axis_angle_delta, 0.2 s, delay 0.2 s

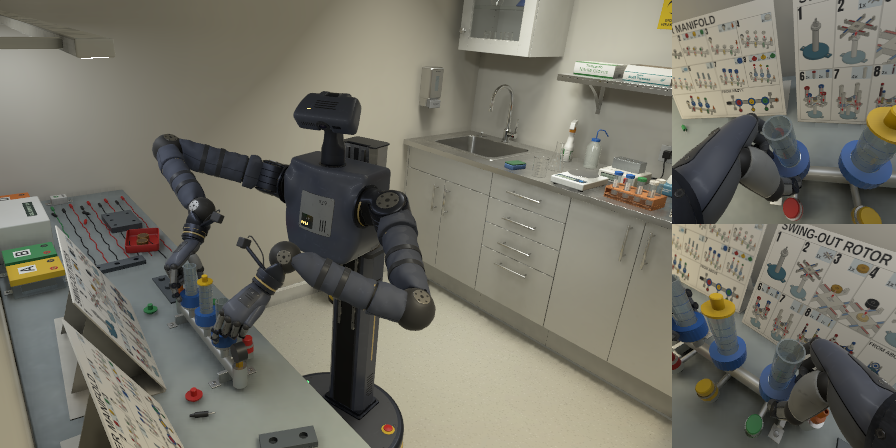R 504 -90 104, 3 40 -92, 100 -9 -1, 32, tips 15 16 124, 16 81 125, 7 44 66, -9 40 59, -21 40 53. L 561 115 104, 5 -39 -92, -99 -15 1, 32, tips 16 -14 124, 15 -79 125, 6 -44 68, -10 -40 61, -21 -40 55. Base. Camera 1217 929 793, -73 -57 -38, -63 78 4

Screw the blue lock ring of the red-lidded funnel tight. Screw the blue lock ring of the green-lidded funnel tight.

right position: -0.4 0.3 0.0; rotation: 0.00 -0.01 -1.00 39.8; gripper: 1.7; thumb: 0.1 1.6 -0.3; index: 0.1 -1.9 -0.3; middle: 0.0 0.1 -0.2; ring: -0.1 0.1 -0.2; little: 0.0 0.1 -0.2
left position: 0.4 0.0 0.0; rotation: -0.02 0.01 -1.00 39.4; gripper: 1.7; thumb: 0.0 -1.8 -0.3; index: 0.2 1.8 -0.3; middle: 0.0 0.0 -0.4; ring: 0.0 -0.1 -0.4; little: 0.0 0.0 -0.3
base: 0.0 0.0 0.0
